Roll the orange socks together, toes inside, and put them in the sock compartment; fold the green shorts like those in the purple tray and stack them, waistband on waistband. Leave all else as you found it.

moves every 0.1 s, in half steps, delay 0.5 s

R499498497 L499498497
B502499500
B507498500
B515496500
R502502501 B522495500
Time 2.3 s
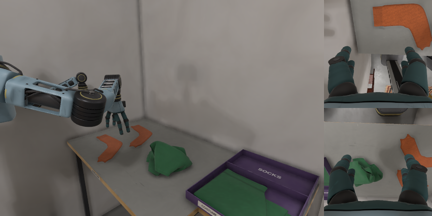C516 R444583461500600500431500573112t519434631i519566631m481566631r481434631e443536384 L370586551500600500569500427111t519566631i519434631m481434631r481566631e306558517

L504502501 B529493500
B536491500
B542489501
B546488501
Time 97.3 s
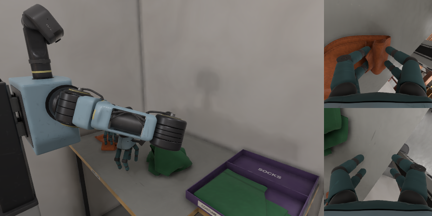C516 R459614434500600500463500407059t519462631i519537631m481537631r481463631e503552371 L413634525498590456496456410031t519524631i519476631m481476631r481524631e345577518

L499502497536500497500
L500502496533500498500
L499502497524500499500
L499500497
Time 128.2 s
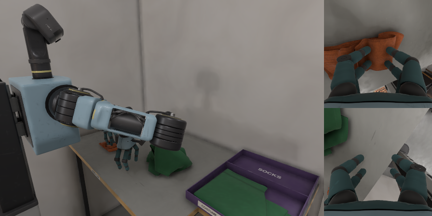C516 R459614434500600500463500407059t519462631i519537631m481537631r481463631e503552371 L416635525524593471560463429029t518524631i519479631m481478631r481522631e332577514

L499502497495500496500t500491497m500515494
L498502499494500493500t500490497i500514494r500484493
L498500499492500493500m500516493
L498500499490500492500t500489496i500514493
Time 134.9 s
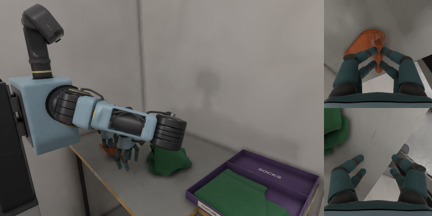C516 R459614434500600501463500407059t519462631i519537631m481537631r481463631e503552371 L427619484502595530494530405003t519511629i519492629m481490629r481509629e370571520

hold
L497498501
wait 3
L499502497494502500500
L498506495487504501500
L499508493480506503500
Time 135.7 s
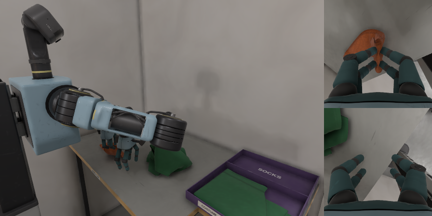C516 R459614434500600501463500407059t519462631i519537631m481537631r481463631e503552371 L427619484502595530493530405003t519511629i519492629m481490629r481509629e371571520

L499508493477506504500
L499508491475508503500
L499508491475508503500
L497508490475508503500i500517492
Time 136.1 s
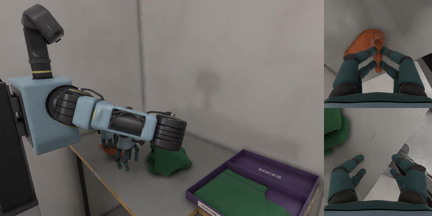C516 R459614434500600501463500407059t519462631i519537631m481537631r481463631e503552371 L427619484502596529493529405003t519511629i519492629m481490629r481509629e371571520

L499510493473508504500
L498510495471508503500
L500510496469508503500
L499510497468508504500r500482491
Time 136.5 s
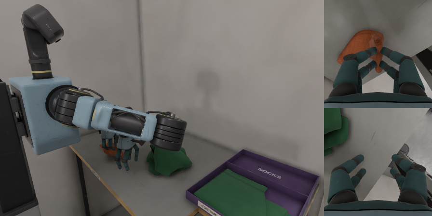C516 R459614434500600501463500407059t519462631i519537631m481537631r481463631e503552371 L427621482501599516489516402003t519511629i519492629m481490629r481509629e367571521

L499510497468508504500
L500510500465506506500
L499510502465506507500
L499510502463504507500
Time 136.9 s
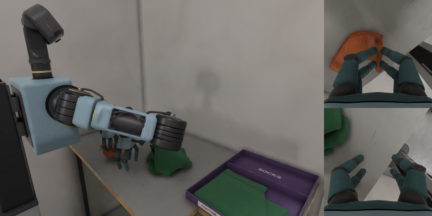C516 R459614434500600501463500407059t519462631i519537631m481537631r481463631e503552371 L427622481499600501484501401003t519511629i519492629m481490629r481510629e364571522

L499510504463504507500
L499510504463504507500
L499510502464504509500
L499510502464504509500
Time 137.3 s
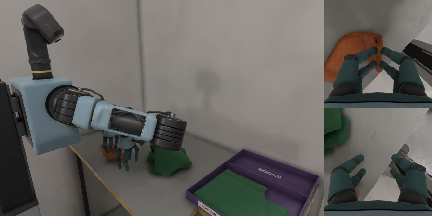C516 R459614434500600501463500407059t519462631i519537631m481537631r481463631e503552371 L427624480496598482480482404003t519511629i519492629m481491629r481510630e360571522

L499510502464504509500
L500512504467504508500
L501512507472504506500t500488495
L503514514474502505500
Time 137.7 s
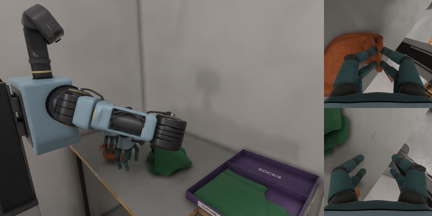C516 R459614434500600501463500407059t519462631i519537631m481537631r481463631e503552371 L427626480492592462479461410003t519512629i519492629m481491629r481510630e358572522

L504514521478500506500
L506514524481500505500
L506514524483500504500
L504516521488500502500
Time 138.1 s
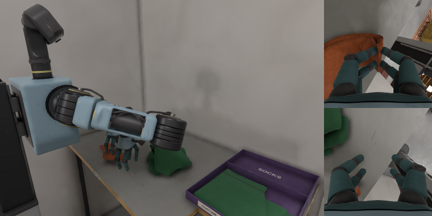C516 R459614434500600501463500407059t519462631i519537631m481537631r481463631e503552371 L427628481486582445480443420003t519512629i519492629m481492629r481510630e359574521

L504516517493498501500
L503516514
L502516512500498500500
L502516512
